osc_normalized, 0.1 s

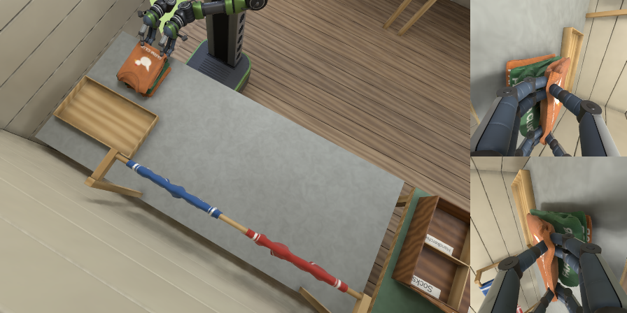R 468 -121 111, 84 0 -54, -54 2 -84, 0, tips 0 -7 145, 12 10 146, -12 11 146. L 467 -6 111, 84 0 -54, 54 -1 84, 0, tips 0 9 144, 12 -9 146, -12 -8 146. Base. Camera 981 654 1157, -23 -8 -97, -51 86 5

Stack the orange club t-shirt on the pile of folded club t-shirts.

[-0.010, 0.000, -0.015, 0.000, 0.000, 0.000, 1.00, 0.000, 0.000, 0.000, 0.000, 0.000, 0.000, 0.000, 0.000, 0.000, -0.007, 0.001, -0.012, -0.006, -0.006, -0.001, 1.00, 0.000, 0.000, 0.000, 0.000, 0.000, 0.000, 0.000, 0.000, 0.000, 0.000, 0.000, 0.000]
